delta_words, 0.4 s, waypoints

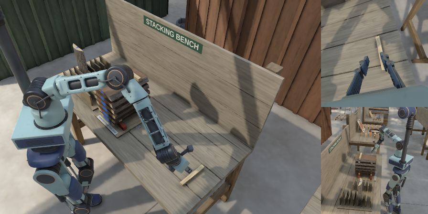R 131 1062 689, 35 87 35, 69 1 -72, 42. Base. Camera 1144, 1 69 72, 100 -1 0

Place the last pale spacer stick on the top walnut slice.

R right 13 down 14 near 23 cw 3 tipright 1 B500500500
